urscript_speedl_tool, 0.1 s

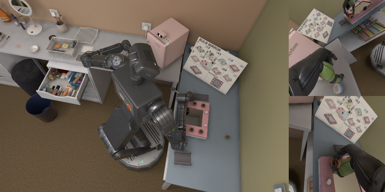R 320 1366 733, 2 100 3, 73 -3 69, 27, tips 14 24 124, 24 65 125, 6 67 126, -10 43 56, -22 42 51. L -30 1304 1021, 0 100 -1, -99 0 10, 37, tips 15 -12 124, 15 -82 125, 6 -44 74, -9 -41 66, -21 -39 60. Base. Camera 1441, 0 87 49, 100 0 0

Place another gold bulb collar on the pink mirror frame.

speedl(in_tool([-0.002, 0.002, 0.037, 0.00, 0.00, 0.00]), a=5) # right
rq_move(224) # right
set_thumb([0.000, 0.000, 0.000]) # right
set_index([0.000, 0.000, 0.000]) # right
set_middle([0.000, 0.000, 0.000]) # right
set_ring([0.000, 0.000, 0.000]) # right
set_little([0.000, 0.000, 0.000]) # right
speedl(in_tool([0.000, 0.000, 0.000, 0.00, 0.00, 0.00]), a=5) # left
rq_move(158) # left
set_thumb([0.000, 0.000, 0.000]) # left
set_index([0.000, 0.000, 0.000]) # left
set_middle([0.000, 0.000, 0.000]) # left
set_ring([0.000, 0.000, 0.000]) # left
set_little([0.000, 0.000, 0.000]) # left
set_base([0.000, 0.000, 0.00])
